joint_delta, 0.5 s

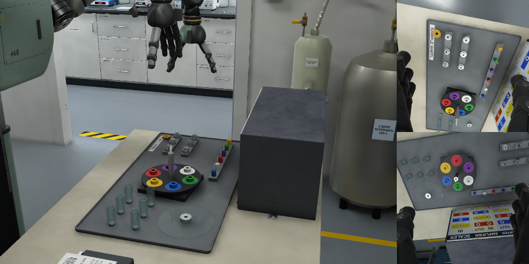R joints 136 -6 -123 71 -71 54 72, 561 43 386, 0 -1 -100, 0 100 -1, 126, tips 0 -75 145, 23 74 147, 0 74 147, -23 74 147. L joints 133 43 -131 97 -78 29 -35, 545 335 284, -1 0 -100, 99 15 -1, 126, tips 0 76 145, 23 -74 147, 0 -74 147, -23 -74 147. Torso joints 806. Base. Camera 1034 -1085 670, -29 88 -38, 95 31 0

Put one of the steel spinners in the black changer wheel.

R498491496489500505499500i500500500m500500500r500500500 L498501497494501500492500 B499496499
